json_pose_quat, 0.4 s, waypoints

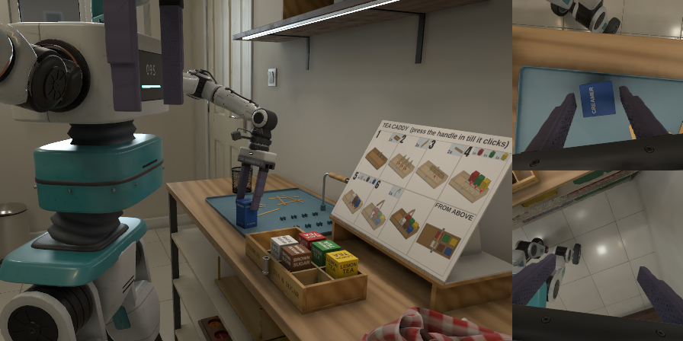R 288 -359 417, 0 0 -100, 0 -100 0, 128. L 296 360 76, -18 -17 -97, -69 73 0, 68. Base. Camera 454 -798 432, -11 97 -21, 99 11 1
{"right": {"position": [0.288, -0.359, 0.417], "rotation": [0.000, -1.000, 0.000, 0.000], "gripper": 0.128}, "left": {"position": [0.296, 0.360, 0.076], "rotation": [0.117, 0.366, -0.922, 0.047], "gripper": 0.068}, "base": [0.000, 0.000, 0.000]}

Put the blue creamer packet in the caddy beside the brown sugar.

{"left": {"position": [0.296, 0.359, 0.072], "rotation": [0.116, 0.367, -0.922, 0.047], "gripper": 0.044}}
